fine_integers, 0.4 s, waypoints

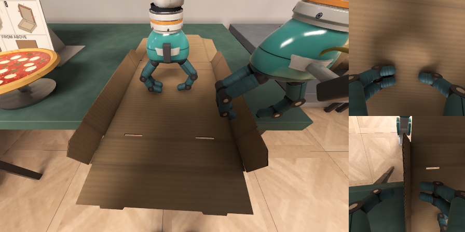R 337 -135 38, 0 10 -99, 2 99 10, 45, tips 0 -32 130, 12 30 131, -12 30 131. L 462 13 0, 1 -1 -100, -1 -100 1, 40, tips 0 29 128, 12 -28 128, -12 -28 128. Base. Head 0 50. Camera 184 0 216, 64 0 -76, 0 -100 0
33715,-13455,3778,287,31357,1644,4523,0,-3206,12961,1152,3041,13074,-1152,3014,13061,46178,1282,38,31343,-185,108,4031,0,2947,12791,1151,-2788,12850,-1152,-2801,12835,0,0,0,-3,8713

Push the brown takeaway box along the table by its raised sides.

33675,-11029,859,802,31351,1541,4538,0,-3212,12951,1151,3013,13064,-1151,3022,13051,46002,1331,5027,31313,-190,28,4426,0,3100,12881,1151,-3012,13048,-1152,-3022,13032,-4,-11,0,1,8712
